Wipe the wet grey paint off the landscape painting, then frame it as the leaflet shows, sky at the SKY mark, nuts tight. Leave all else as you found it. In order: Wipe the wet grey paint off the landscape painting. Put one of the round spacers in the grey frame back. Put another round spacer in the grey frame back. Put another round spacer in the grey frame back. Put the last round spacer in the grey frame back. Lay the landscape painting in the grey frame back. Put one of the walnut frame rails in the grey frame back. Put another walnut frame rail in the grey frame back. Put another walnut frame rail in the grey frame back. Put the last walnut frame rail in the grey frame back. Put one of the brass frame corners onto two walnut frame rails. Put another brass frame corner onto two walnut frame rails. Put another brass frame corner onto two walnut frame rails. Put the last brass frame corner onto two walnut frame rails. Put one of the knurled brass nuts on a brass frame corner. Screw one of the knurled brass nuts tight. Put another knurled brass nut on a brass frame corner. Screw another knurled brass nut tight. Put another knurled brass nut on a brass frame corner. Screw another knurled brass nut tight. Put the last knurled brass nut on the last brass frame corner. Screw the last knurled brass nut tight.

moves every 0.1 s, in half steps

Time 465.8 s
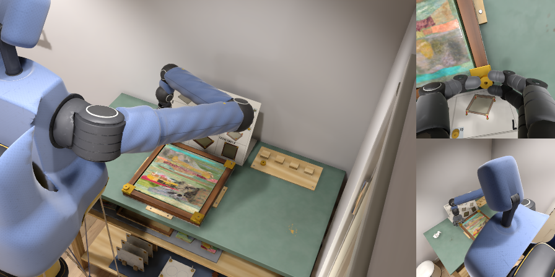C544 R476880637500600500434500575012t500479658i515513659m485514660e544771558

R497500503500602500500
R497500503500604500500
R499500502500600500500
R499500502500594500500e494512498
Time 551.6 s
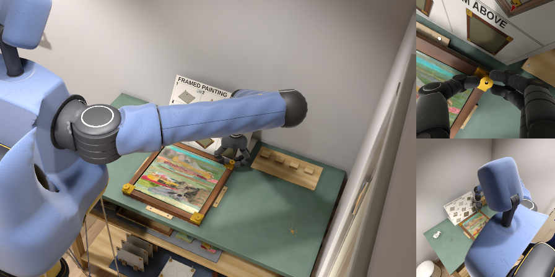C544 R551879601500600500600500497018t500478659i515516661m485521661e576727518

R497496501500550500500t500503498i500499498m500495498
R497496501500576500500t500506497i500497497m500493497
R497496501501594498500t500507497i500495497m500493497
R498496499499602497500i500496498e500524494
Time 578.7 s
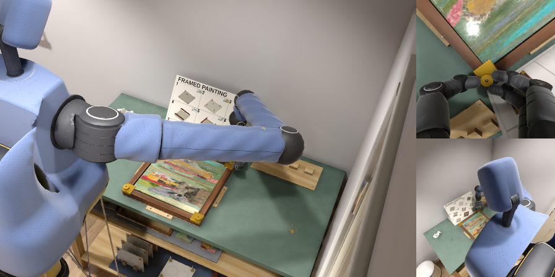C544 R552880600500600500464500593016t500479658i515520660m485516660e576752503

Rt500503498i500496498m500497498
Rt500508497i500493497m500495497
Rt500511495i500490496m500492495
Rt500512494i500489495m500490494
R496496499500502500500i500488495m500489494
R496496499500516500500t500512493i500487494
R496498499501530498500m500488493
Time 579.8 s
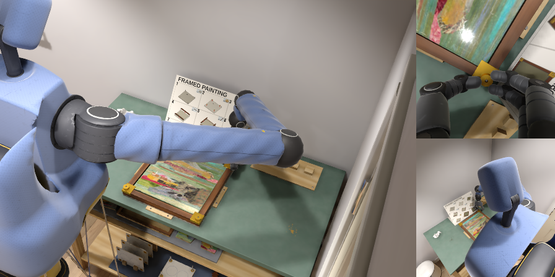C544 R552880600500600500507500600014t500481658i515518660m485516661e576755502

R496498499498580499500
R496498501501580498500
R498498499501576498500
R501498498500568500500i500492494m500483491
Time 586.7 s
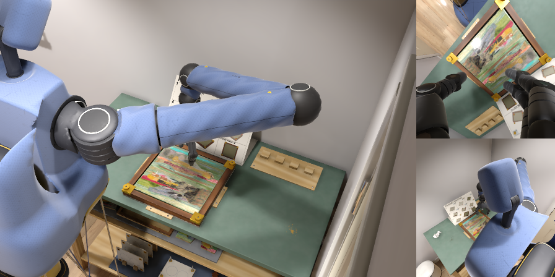C544 R503828567500600500473500596080t500448676i515550678m485551678e579709501

hold
hold
hold
hold
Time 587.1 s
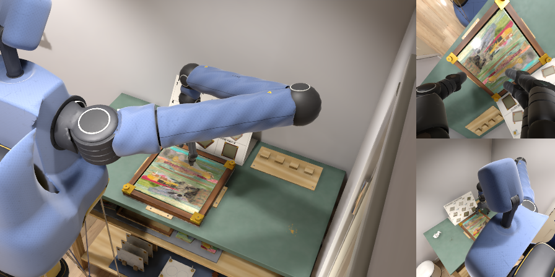C544 R503828567499600500473500596080t500448676i515550678m485551678e579709501

done
